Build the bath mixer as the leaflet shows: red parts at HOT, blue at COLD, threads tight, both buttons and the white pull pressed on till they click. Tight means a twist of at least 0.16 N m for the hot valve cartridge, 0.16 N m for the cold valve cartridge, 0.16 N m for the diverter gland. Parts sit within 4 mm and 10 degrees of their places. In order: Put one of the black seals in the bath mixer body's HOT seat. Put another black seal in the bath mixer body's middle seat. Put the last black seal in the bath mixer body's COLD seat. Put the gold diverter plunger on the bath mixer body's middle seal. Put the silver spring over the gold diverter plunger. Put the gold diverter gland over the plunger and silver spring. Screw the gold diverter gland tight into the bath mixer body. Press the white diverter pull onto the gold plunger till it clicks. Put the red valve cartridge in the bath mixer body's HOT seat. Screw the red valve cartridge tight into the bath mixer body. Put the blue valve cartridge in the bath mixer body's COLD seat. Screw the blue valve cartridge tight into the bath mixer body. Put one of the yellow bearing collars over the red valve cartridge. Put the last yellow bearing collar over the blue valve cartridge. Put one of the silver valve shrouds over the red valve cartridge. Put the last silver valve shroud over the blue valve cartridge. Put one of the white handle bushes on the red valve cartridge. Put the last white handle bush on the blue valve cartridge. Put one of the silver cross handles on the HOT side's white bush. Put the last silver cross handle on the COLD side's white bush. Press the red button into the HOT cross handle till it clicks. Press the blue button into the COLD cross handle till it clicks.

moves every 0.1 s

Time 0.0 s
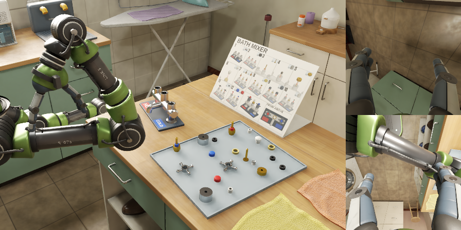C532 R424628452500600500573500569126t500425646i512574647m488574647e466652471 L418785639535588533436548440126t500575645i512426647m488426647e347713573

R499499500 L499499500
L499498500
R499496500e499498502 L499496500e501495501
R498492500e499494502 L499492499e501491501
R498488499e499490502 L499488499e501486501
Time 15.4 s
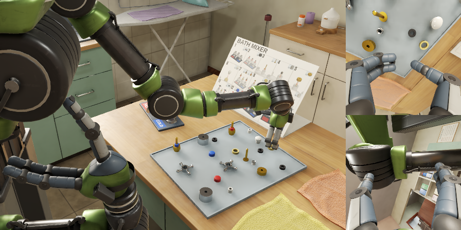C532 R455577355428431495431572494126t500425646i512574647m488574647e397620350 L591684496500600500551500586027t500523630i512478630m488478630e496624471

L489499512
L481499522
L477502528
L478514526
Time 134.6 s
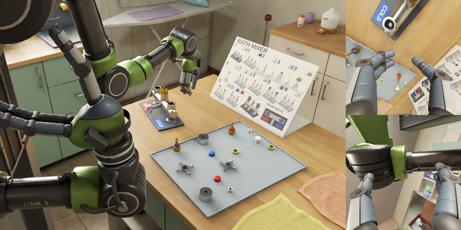C532 R454552355428431495431572494126t500425646i512574647m488574647e397595350 L522663558500600500550500586036t500527646i512474647m488474647e455614478

L557507464499514499500
L557506464500513499500
L557506463500513499500
L557506463500513499500
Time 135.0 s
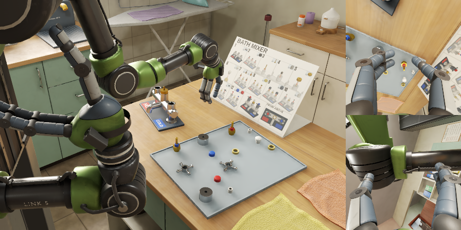C532 R454552355428431495431572494126t500425646i512574647m488574647e397595350 L542666546500600500563500577036t500527646i512474647m488474647e462612479

L557506464500514499500
L557506464500514499500
L557506464500514499500
L557506464499513500500
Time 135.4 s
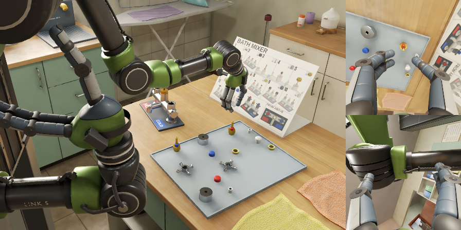C532 R455552355428431495431572494126t500425646i512574647m488574647e397595350 L562669534500600500575500566036t500527646i512474647m488474647e473609481

L555507464499513500500
L550512468500512499500
L541519473500510499500
L526524482500507499500
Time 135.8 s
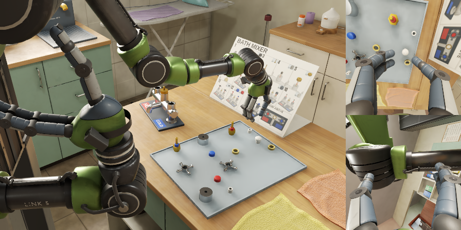C532 R455552355428431495431572494126t500425646i512574647m488574647e397595350 L580673522500600500584500554036t500527646i512474647m488474647e486604481

L513525491
L503518497
L500510499
hold
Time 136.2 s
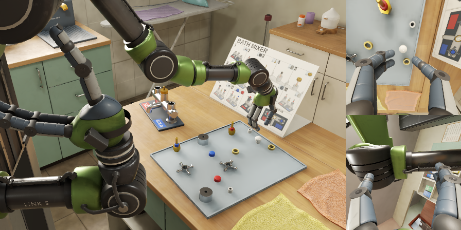C532 R455552355428431495431572494126t500425646i512574647m488574647e397595350 L583680520500600500586500552036t500527646i512474647m488474647e490601482

hold
hold
L499508500
L499517501
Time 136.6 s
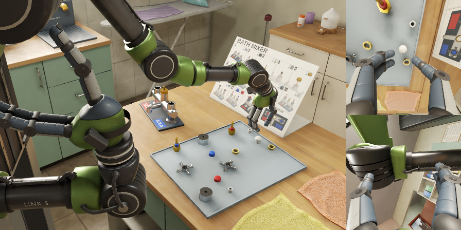C532 R455552355428431495431572494126t500425646i512574647m488574647e397595350 L584682520500600500586500552036t500527646i512474647m488474647e491601482

L499529501
L500535501
L500532501
L499524500
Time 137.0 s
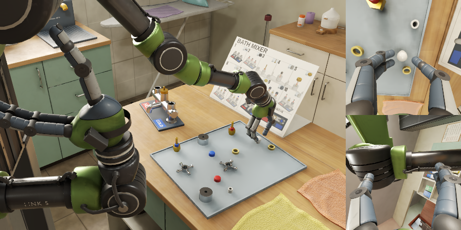C532 R455552355428431495431572494126t500425646i512574647m488574647e397595350 L584693521500600500586500552036t500527646i512474647m488474647e497596485

L499513499
L498505499
hold
hold
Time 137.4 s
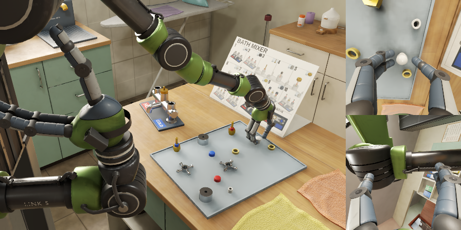C532 R455552355428431495431572494126t500425646i512574647m488574647e397595350 L584695521500600500586500552036t500527646i512474647m488474647e500593486

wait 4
L499499500
hold
hold
Lt500495500i500505500m500505500
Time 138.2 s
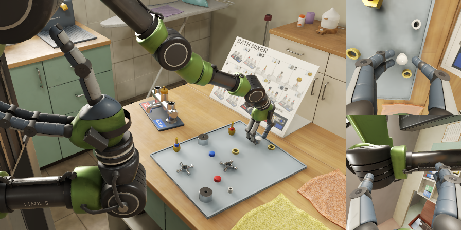C532 R455552355428431495431572494126t500425646i512574647m488574647e397595350 L584695521500600500586500552035t500527646i512474647m488474647e500593486

Lt500494500
Lt500494500i500506500m500505500
Lt500494500i500506500m500505500
Lt500494500i500506500m500505500
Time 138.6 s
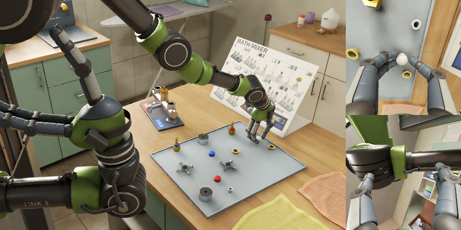C532 R455552355428431495431572494126t500425646i512574647m488574647e397595350 L584695521500600500586500552021t500519646i512481647m488481647e500593486

Lt500494500i500506500m500505500
Lt500497500i500506500m500506500
Lt500497499i500503499m500503499
Lt500492496i500505497m500505497
Lt500487494i500508496m500508496
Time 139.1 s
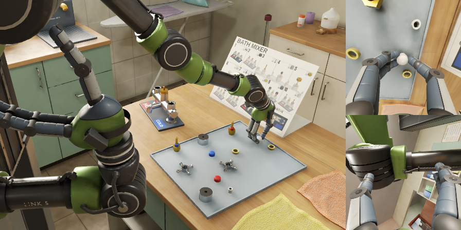C532 R454552355428431495431572494126t500425646i512574647m488574647e397595350 L584695521500600500586500552016t500517646i512484647m488483647e500593486

Li500509497m500509497
Li500509497m500510497
hold
Lt500490496
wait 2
